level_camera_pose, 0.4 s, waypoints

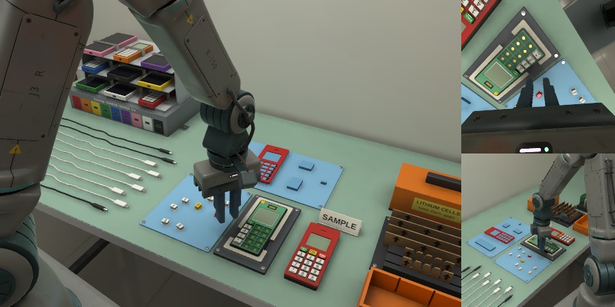R -5 539 583, -1 100 0, -90 0 -44, 17. Base. Camera 588, 0 57 82, 100 0 0
R499635396499600500410500456017 B500500500

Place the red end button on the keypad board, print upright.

R495637405499600500464500407017
